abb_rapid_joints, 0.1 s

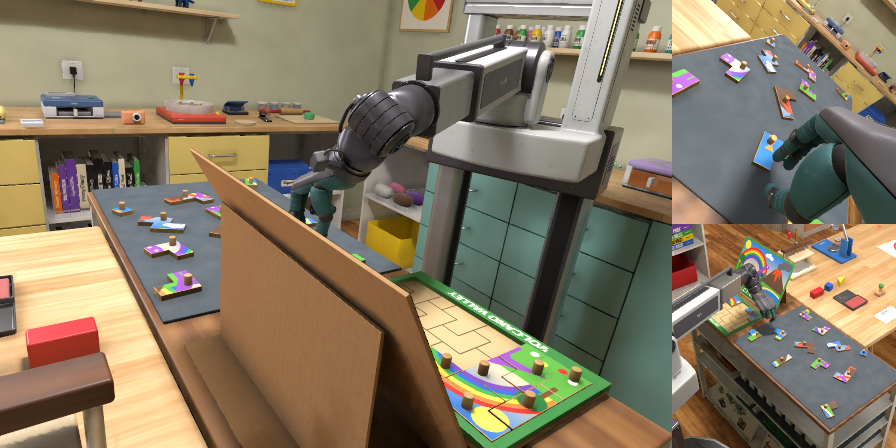R joints -5 82 133 -36 -92 110, 651 -59 77, 3 -2 -100, -21 -98 1, 24, tips 15 28 122, 23 67 123, 6 67 123, -8 31 78, -18 32 70. Torso joints 645. Base. Camera 1194 398 360, -76 -56 -34, -62 78 9
MoveAbsJ [-5.2,81.6,132.7,-36.1,-92.1,110.3], vmax, fine, tool0;
g_MoveTo 24.5;
Set_thumb [15.4,27.6,121.7];
Set_index [23.4,67.2,123.3];
Set_middle [6.4,67.0,122.8];
Set_ring [-8.4,31.5,78.2];
Set_little [-18.1,32.1,70.2];
Set_torso [645.3];
Set_base [0.0,0.0,0.0];

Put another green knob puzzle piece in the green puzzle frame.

MoveAbsJ [-0.3,81.4,125.9,-36.7,-91.2,108.6], vmax, fine, tool0;
g_MoveTo 24.6;
Set_thumb [15.3,27.2,121.8];
Set_middle [6.4,67.9,122.8];
Set_ring [-8.4,31.4,77.8];
Set_little [-17.9,32.2,70.6];
Set_base [0.2,-0.1,0.0];
